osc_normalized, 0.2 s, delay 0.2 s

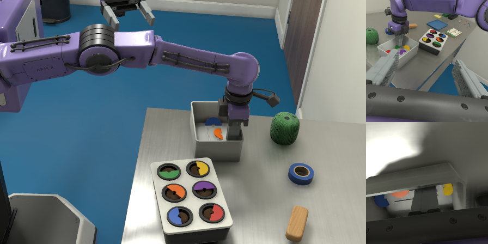R 679 -192 47, 0 0 -100, 5 -100 0, 0. L 409 27 256, 46 -85 -25, -87 -49 5, 94. Camera 496 -1205 869, 4 79 -61, 100 -1 5

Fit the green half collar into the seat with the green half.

[0.000, 0.003, -0.002, 0.000, 0.000, 0.000, 1.00, 0.000, 0.000, 0.000, 0.000, 0.000, 0.000, -1.00]
